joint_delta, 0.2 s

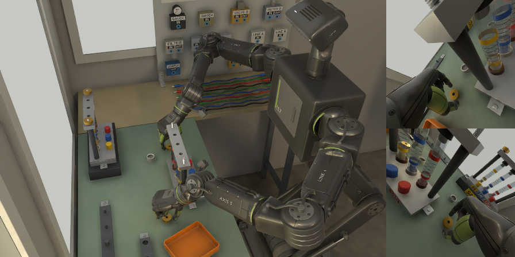R joints 80 60 -97 122 -136 54 -122, 462 -183 21, 4 2 -100, 94 33 4, 22, tips 14 21 124, 15 73 125, 6 44 64, -10 42 57, -22 41 52. L joints 85 48 -99 103 59 -44 39, 535 144 25, 4 -2 -100, -87 50 -4, 23, tips 15 -20 124, 16 -73 126, 6 -44 65, -10 -42 57, -22 -41 51. Torso joints 366. Base. Camera 625 874 959, -18 -76 -63, -97 24 0

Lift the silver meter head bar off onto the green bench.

R517505507508525511487505t500497500i500503500m500500506r500498504l501499504 L530526513525541474476504t500503500i500498500m500500506r500502504l501501503 B500500500
